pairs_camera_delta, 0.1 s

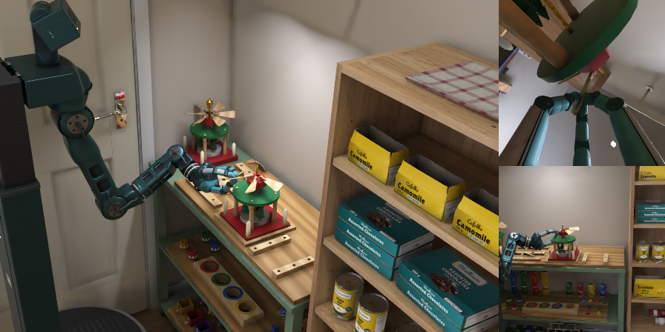R -51 34 1936, 79 -2 -61, -6 -100 -4, 0, tips 0 -11 152, 6 3 151, -5 3 151. Base. Camera 1193, 4 -87 -50

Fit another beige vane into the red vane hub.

position x=+5 y=+8 z=-13 rotation rx=+0.5 ry=-10.5 rz=-6.0 grip=+21 thumb thumb_x=+0 thumb_y=+22 thumb_z=-14 index index_x=-26 index_y=-15 index_z=-21 middle middle_x=+25 middle_y=-15 middle_z=-21 | base forward=+0 left=+0 turn_left=+0.0
